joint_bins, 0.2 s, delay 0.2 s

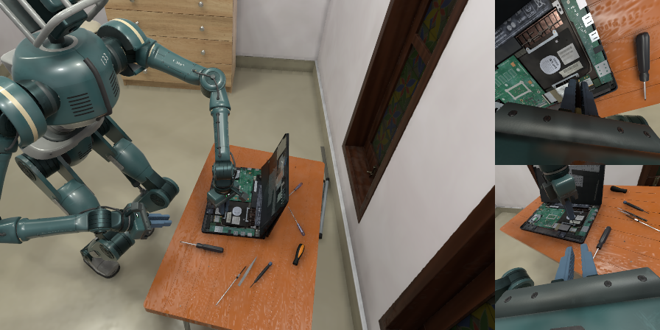R joints -3 40 -34 114 -126 28 -27, 393 -85 135, 52 71 -48, 80 -60 -1, 14. L joints 77 14 -118 67 90 -57 -142, 504 93 64, 1 0 -100, -31 -95 0, 9. Torso joints 238. Base. Camera 894 -559 1069, -30 64 -71, 88 47 5

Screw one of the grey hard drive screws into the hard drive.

128 128 128 128 128 128 128 31 129 129 129 129 128 127 123 0 128 128 128 128
